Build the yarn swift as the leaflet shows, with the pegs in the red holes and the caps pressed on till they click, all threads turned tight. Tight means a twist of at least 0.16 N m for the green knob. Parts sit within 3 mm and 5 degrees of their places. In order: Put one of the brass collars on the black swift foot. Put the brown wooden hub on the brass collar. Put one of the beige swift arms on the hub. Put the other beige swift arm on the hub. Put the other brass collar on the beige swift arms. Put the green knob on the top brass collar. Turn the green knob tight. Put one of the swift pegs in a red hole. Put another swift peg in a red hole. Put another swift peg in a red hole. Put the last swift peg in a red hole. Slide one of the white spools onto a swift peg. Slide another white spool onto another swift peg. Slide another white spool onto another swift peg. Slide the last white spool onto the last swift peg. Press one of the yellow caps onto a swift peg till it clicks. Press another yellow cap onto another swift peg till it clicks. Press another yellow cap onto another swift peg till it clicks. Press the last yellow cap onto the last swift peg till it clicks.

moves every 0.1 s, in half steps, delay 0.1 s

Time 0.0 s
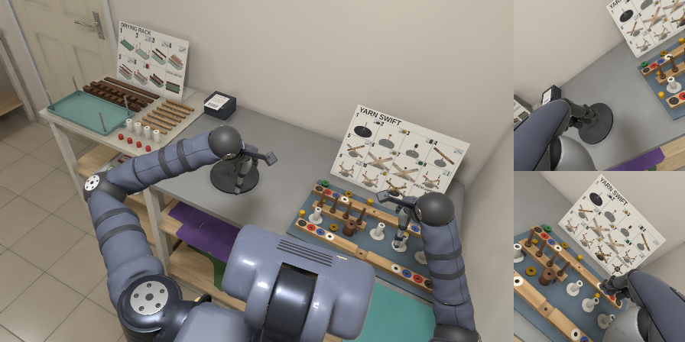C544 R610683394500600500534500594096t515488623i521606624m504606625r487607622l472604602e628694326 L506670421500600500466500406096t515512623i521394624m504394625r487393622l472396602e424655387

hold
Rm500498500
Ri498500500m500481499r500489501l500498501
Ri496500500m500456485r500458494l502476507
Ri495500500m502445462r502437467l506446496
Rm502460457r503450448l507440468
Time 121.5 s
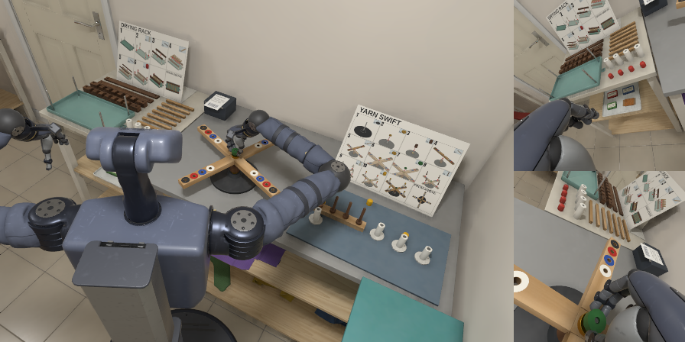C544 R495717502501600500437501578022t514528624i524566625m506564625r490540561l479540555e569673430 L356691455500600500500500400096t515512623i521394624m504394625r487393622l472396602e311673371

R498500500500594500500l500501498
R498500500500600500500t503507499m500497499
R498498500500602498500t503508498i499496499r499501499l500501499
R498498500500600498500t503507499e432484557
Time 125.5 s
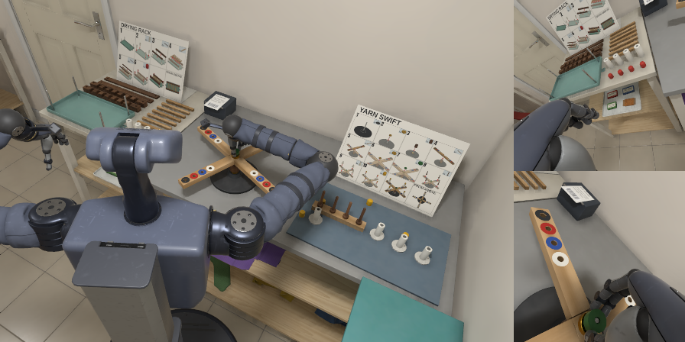C544 R495717502499600500530500595022t514528624i524566625m506565625r490543557l478541552e560673440 L356691455500600500500500400096t515512623i521394624m504394625r487393622l472396602e311672371

R500498500498564498500t501499500i500502500m500502500r500499501e449472534
R500500500498502498500t501498500i500503500m500503500
R500500500498446498500t501497500i500505500m500504500
R502500498498414500500t501496500i500505500m500506500r500500501l500500501
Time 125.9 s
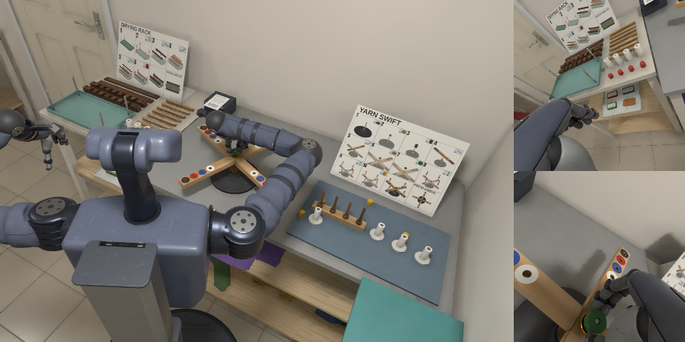C544 R494717502500600500564500577026t514526624i524567625m506567625r490542557l478541552e551669446 L356691455500600500500500400096t515512623i521394624m504394625r487393622l472396602e311672371

R504500498500402502500t500496500r500499504l500500503
R502500498500398502500l500499503
R500500500500398500500t500498500l501497504
R500500500500404500500r500500502l501498503e535510461
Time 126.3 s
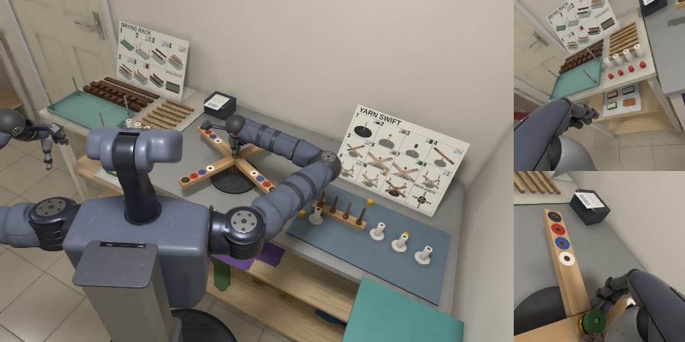C544 R495717502500600499500501600035t514522624i524572625m506573625r490541561l478541554e565672436 L356691455500600500500500400096t515512623i521394624m504394625r487393622l472396602e311672371

R502500500500408502500r500500502l501499504
R502500502500412502500r500500502
R502500502500414502500r500500502
R500500500498412502500t501505500i500497500m500495500r500499503
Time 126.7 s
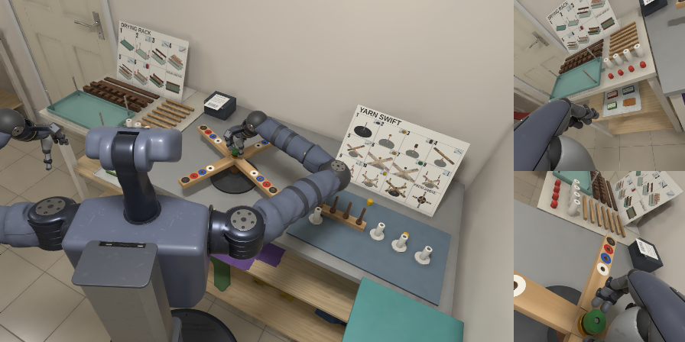C544 R495717502501600500436501577037t514521624i524572625m506573625r490541563l479539559e569675430 L356691455500600500500500400096t515512623i521394624m504394625r487393622l472396602e311672370

R498500500498410502500
R500500502500410502500i500497500m500495500e460514543
R500502500500416500500t500503500i500497500m500496500
R500500500500444500500t500503500i500497500
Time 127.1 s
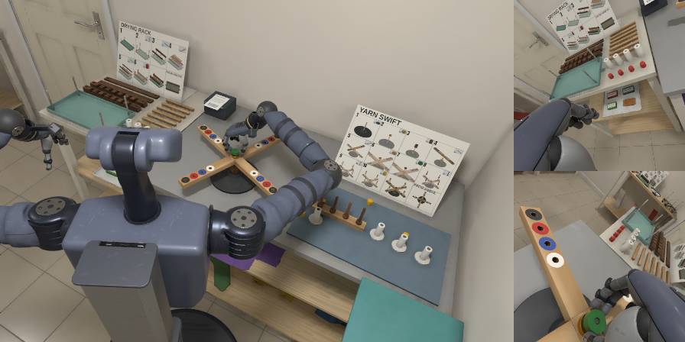C544 R495717502500600499402500521028t515525624i524569625m506568625r490540566l479539559e564679436 L356691455500600500500500400096t515512623i521394624m504394625r487393622l472396602e311672370

R500500500500504500500t500501500i500501500m501500500
R500500500500558500500t500510497i499498499m500496498r500500498l500501499e535488467
R500500498500584498500t501519494i499493498m500492496r500500497l501500497
R500498498502590500500t503526491i499489497m499489495r500500497l501500497
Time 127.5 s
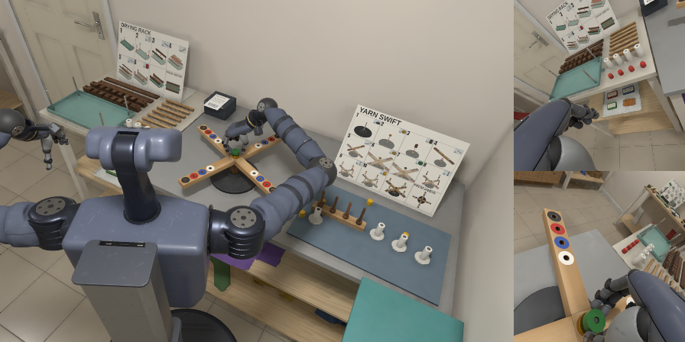C544 R495717502500600499402500517025t514527624i523568625m506566625r490540566l479539559e563678437 L356691455500600500500500400096t515512623i521394624m504394625r487393622l472396602e311672370

R498498498502590500500t504525491i499489497m499488495r500500497l501500497
R496498498502588500500r500500497
R496498498502586500500t505525491i498488497m500488495r500500497l500500498
R496498500502586500500t504523492i499489497m500489496r500500497l500500498
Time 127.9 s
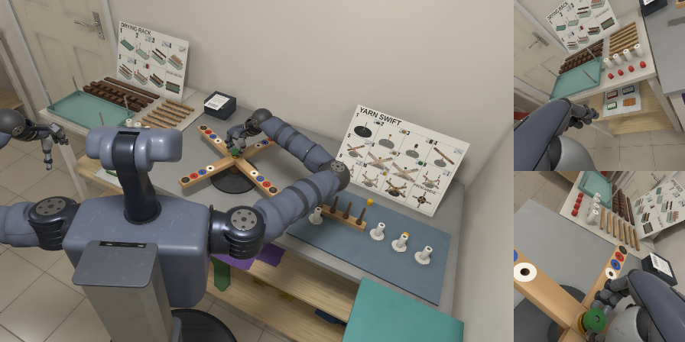C544 R495718502501600499433501574021t514529623i523566624m506564624r490540562l479539555e570674430 L356691455500600500500500400096t515512623i521394624m504394625r487393622l472396602e311672370

R496498500500590500500t504519494i499491498m500490497l500501498
R496498500500596500500t503516495i499493498m500493498r500501497l500501498
R496498502502600498500t503513497i499495499m500494498l500501498
R496498502502604498500t503510497i499496499m500495498e436488560
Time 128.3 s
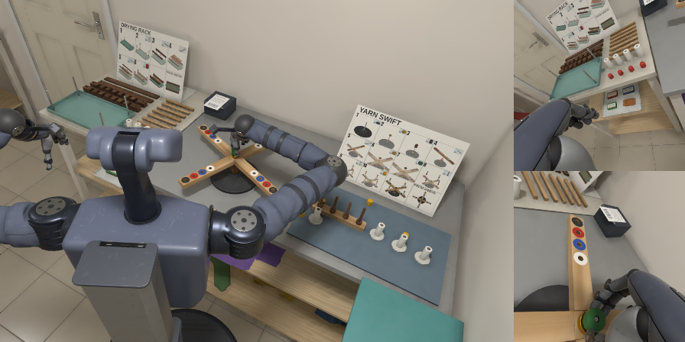C544 R495718502500600499485501599021t514529623i524566625m506564624r490540559l479540553e566672434 L356691455500600500500500400096t515512623i521394624m504394625r487393622l472396602e311672370

R496498502500600498500t502507498i500498499m500497499
R498498502500590498500t500502500i500499500m500499500r500500501l500500501e430488551
R498498502502558498500t500500499i500501500m500501500e453474530
R498498502502494498500t501499500i500503500m500502500
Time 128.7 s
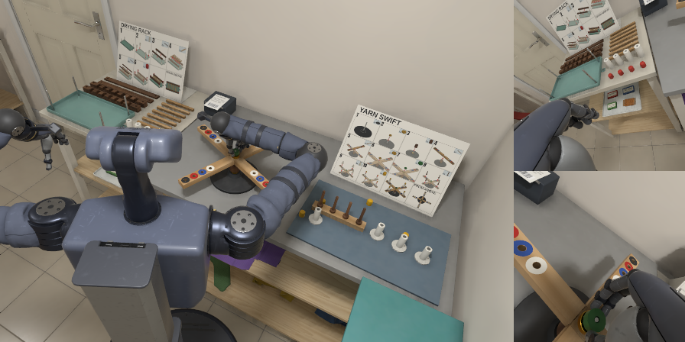C544 R495718502499600499561501579023t513527624i524566624m506565625r491541557l478541552e552670446 L356691455500600500500500400096t515512623i521394624m504394625r487393622l472396602e311672371

R500498502500438500500t502498500i500504500m500503500
R504500500498408500500t501495500i500505500m500505499r500500501l500499501
R504500498500398500500t501494500m500505500r500500502l501499504
R500500500502396500500t501496501i500502501r499501504
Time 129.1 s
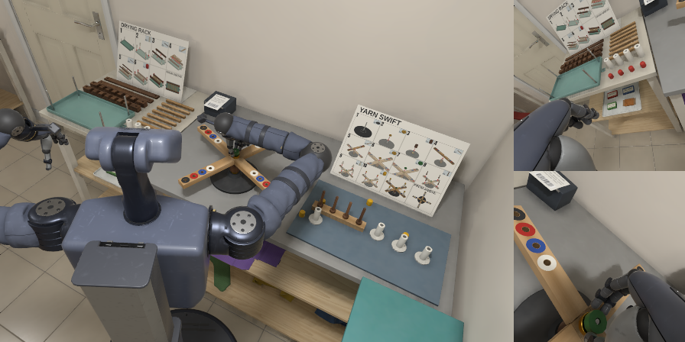C544 R495717502500600499533501594030t514524624i523570625m506569625r491540558l478540553e558669441 L356691455500600500500500400096t515512623i521394624m504394625r487393622l472396602e311672371

R500498500502398502500r499500504l500500502e548508450
R500498500500404502500r500500504l500500502
R502498500500410502500t500501500r500500502
R502500502500414502500r500500502l500500502
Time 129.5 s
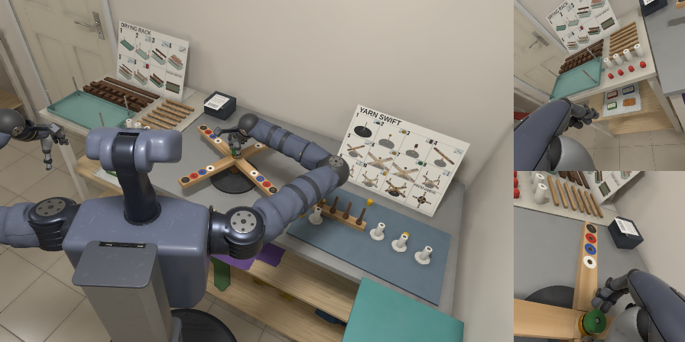C544 R495717502501600499460501592037t515520625i523572626m506572625r490540563l478540557e569671431 L356691455500600500500500400096t515512623i521394624m504394625r487393622l472396602e311672371

R500498502500414502500r500500502l500500502
R498498502500412502500t500506500i500494500m500496500e479538521
R500500502500404500500
R502502500500400500500t500505500i500494500m500496500
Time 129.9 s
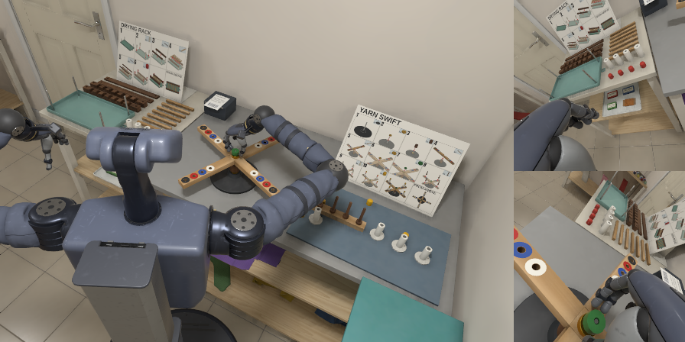C544 R495717502501600499413501549034t515522625i524571626m506571625r490541565l478539559e567677433 L356691455500600500500500400096t515512623i521394624m504394625r487393622l472396602e311672371

R500500500500406502500t500505500i500494500m500496500
R498500500500424502500t500505500i500499500m500496501
R498500500502458500500t499500500m500496501
R500500500t499500499m500495500
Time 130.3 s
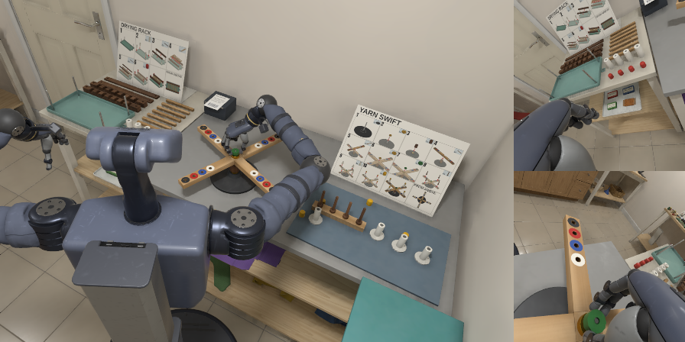C544 R495717502499600499401499484024t516526625i524565626m506566625r490541566l478539559e557681443 L356691455500600500500500400096t515512623i521394624m504394625r487393622l472396602e311672371

R500500500500498498500t499505499i500497499m500498499
Rt500519495i499491498m500493497r500500499l501500499
Rt501527492i499487496m500489495r500500497l501500497
Rt501525492
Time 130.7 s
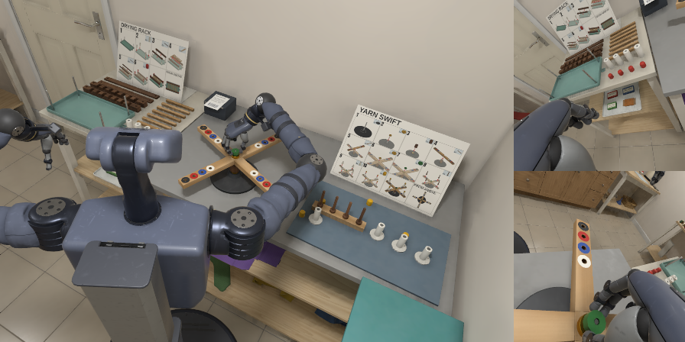C544 R495717502500600500403500478022t516527625i524564625m506564626r490541566l479539559e555681444 L356691455500600500500500400096t515512623i521394624m504394625r487393622l472396602e311672371

R500500500t501527490i498488496m499487494r500500497l501500497
R500500500500514500500t501527490r500500497l500500498
R500500500500532500500t501528490i497488496l500500498
R500500500500548500500t502530488i498486495m500486493r500500497l500500498
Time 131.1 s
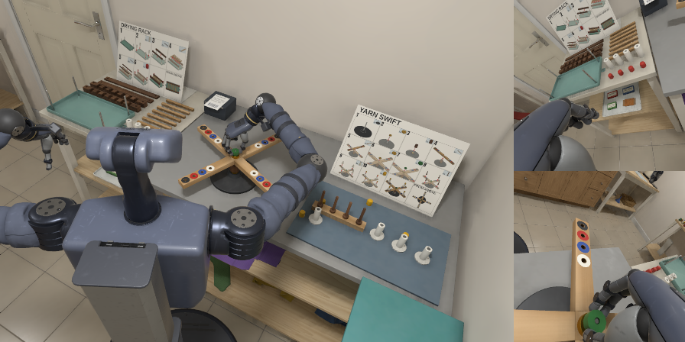C544 R495717502500600500402500482020t517528625i524563625m506564625r490540562l479539555e556681443 L356691455500600500500500400096t515512623i521394624m504394625r487393622l472396602e311672371

R500500502500556500500t502531487i498485495m500485493l500501498
R500500502500560500500t502532487r500501497l500501498
R500500500502560500500m498484493l500501498
R500500500502560500500t503533486e529482471
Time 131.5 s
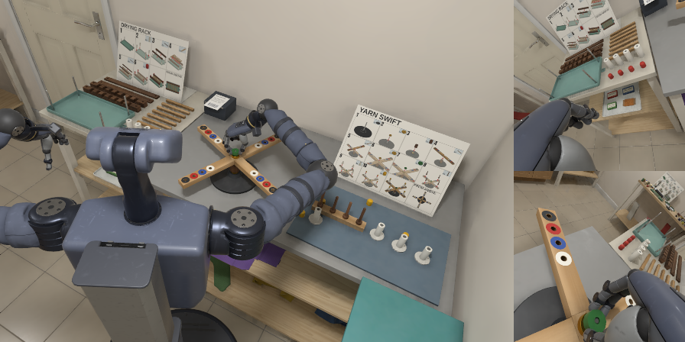C544 R495717502500600499402500521020t516529624i525563625m507564625r490541558l479540553e564681437 L356691455500600500500500400096t515512623i521394624m504394625r487393622l472396602e311672371

R500500502500560500500i497485494m499483492r499501499l500501499
R502500504500562500500t507535485m500482492
R502500504500562500500r500501499
R502498504500550500500t510535485m498481491r500501499
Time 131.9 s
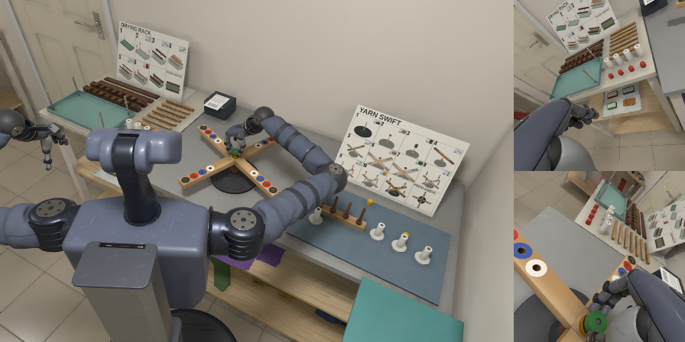C544 R494717501500600500421500561019t512529624i525561624m507565625r490542557l478541551e569678431 L356691455500600500500500400096t515512623i521394624m504394625r487393622l472396602e311673371

R502498504500534500500
R504498504500524500500t513535485
R504498504500522500500
R504498504500522498500t515535484
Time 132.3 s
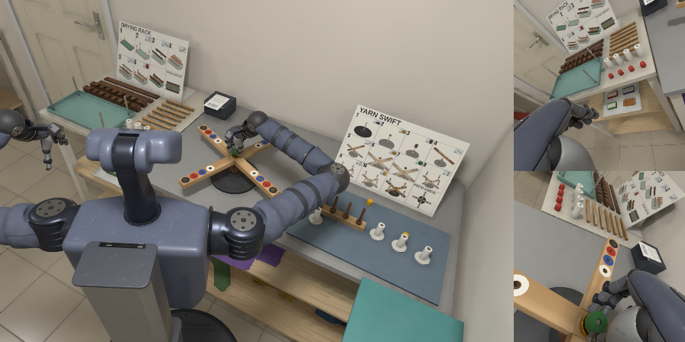C544 R494717501500600500441500581018t510529624i525560624m505565625r490543556l478542551e570677430 L356691455500600500500500400096t515512623i521394624m504394625r487393622l472396602e311673371

R504498504500522498500
R502498504500534498500
R502498504500550500500t516534484i495485494
R504498504500560500500
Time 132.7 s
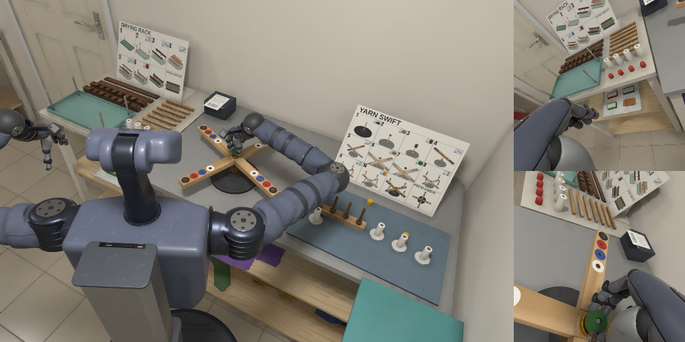C544 R494717501500600500457500590018t509530624i526561624m505565625r490543556l478542551e569676431 L356691455500600500500500400096t515512623i521394624m504394625r487393622l472396602e311673371

R500500500500500500500t519534485m500480491
Rt522534485
Rt523535484i497487495
hold
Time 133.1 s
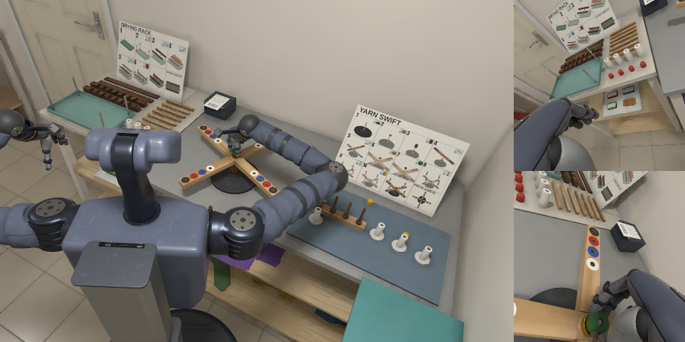C544 R494717501499600500465499594018t508530623i524560624m504565625r490543556l478542551e569676431 L356691455500600500500500400096t515512623i521394624m504394625r487393622l472396602e311673371

hold
Rt518534485m502481491
R502500502t511517496i498493498m501491497
R502498502t499500500i499500500m499500500
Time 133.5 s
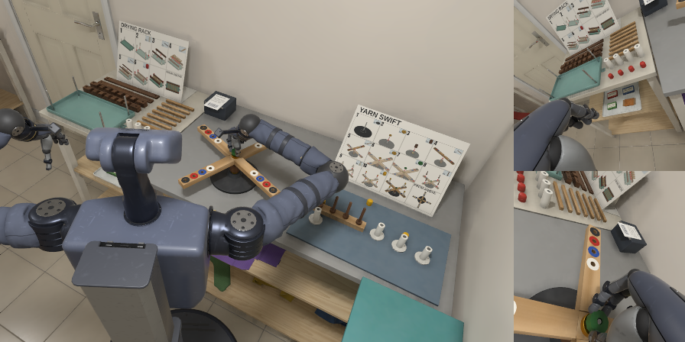C544 R494717501499600500464500593018t509530624i525560625m505566625r490543556l478542551e569676431 L356691455500600500500500400096t515512623i521394624m504394625r487393622l472396602e311673371

Rt500499500i500502500m499501500
R502498502t501498500i500503500m499502500
Rt502497500i500504500m499503500
R502498500t503491500i500509500m500508500r500499502l500499501
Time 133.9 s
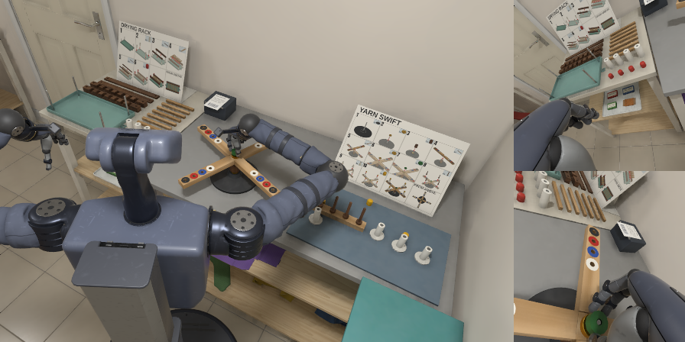C544 R494717502499600500465500594024t508527624i525563625m503568626r490543556l478542551e569676432 L356691455500600500500500400096t515512623i521394624m504394625r487393622l472396602e311673371

Rt505489500i500514500m502509500r500497503l501497503
Rt505493500i499511500m502505499r500498506l501498505
Ri499505500m502501499r500499504l500499503
R500498500i499500500r500500503l500500502
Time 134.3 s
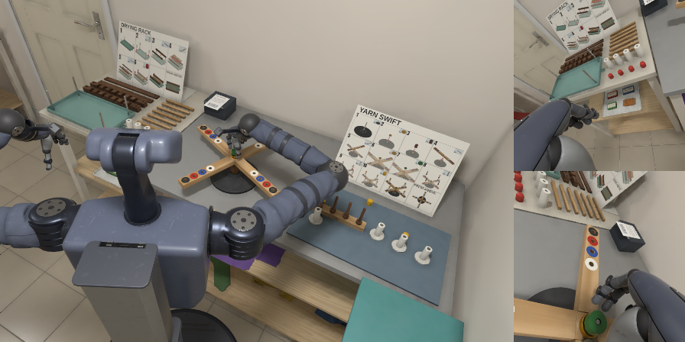C544 R494717502499600500465500594044t513517624i524577625m505576625r490540561l479539555e569676432 L356691455500600500500500400096t515512623i521394624m504394625r487393622l472396602e311673371

R502488498t501501500m501500500r500500502l500500502
R508476494r500500502
R529466485r500500502l501500502
R549462476500502500500t500503500i500497500m500498500r500500503l501500502
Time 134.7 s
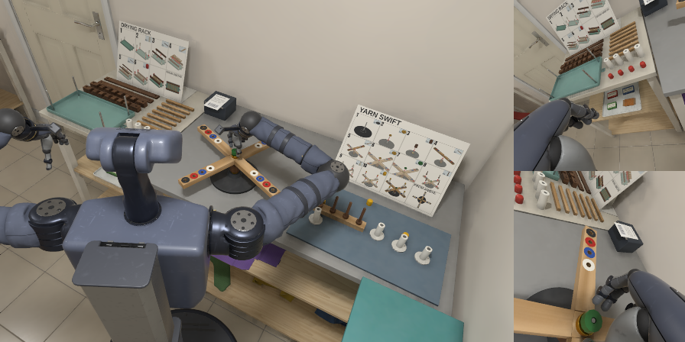C544 R496713501499600500465500594043t515518624i524576625m506576625r490540564l478539557e569675431 L356691455500600500500500400096t515512623i521394624m504394625r487393622l472396602e311673371

R563472466500512500500t501509499m500496499r500500501
R571484463500522500500t500502500m500498500r500500501l500500501
R582492459498530500500t501509499i499496500m500495499r500500499e536494435
R588496457498532500500t500497501i500500501m500501501r500500501e539498425
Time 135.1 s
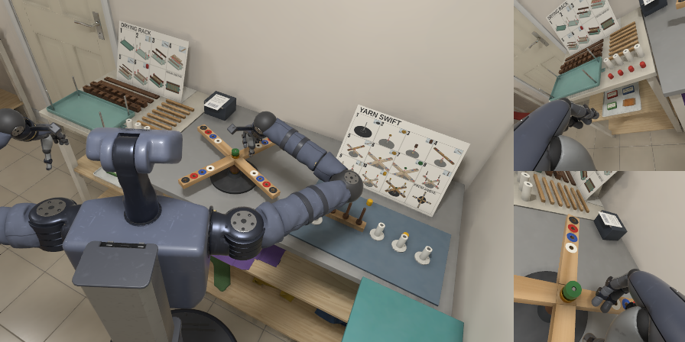C544 R510708493499600500477500597035t515523624i524573625m506573625r490540565l479539559e576674420 L356691455500600500500500400096t515512623i521394624m504394625r487393622l472396602e311673371

R592502453500530500500e535504419
R594504452500528498500e531504415
R594506452498528498500
R592508453498526500500
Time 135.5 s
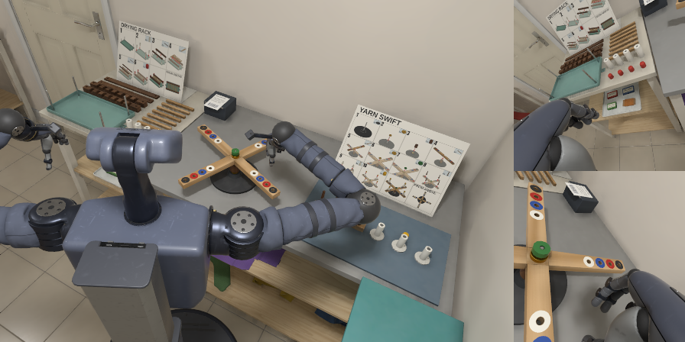C544 R530709483500600500499500600037t515521624i524573626m506573625r490540566l479539559e584674403 L356691455500600500500500400096t515512623i521394624m504394625r487393622l472396602e311673371

R592508453500526500500
R594508454500526500500
R594508454498526498500
R592508453498526498500
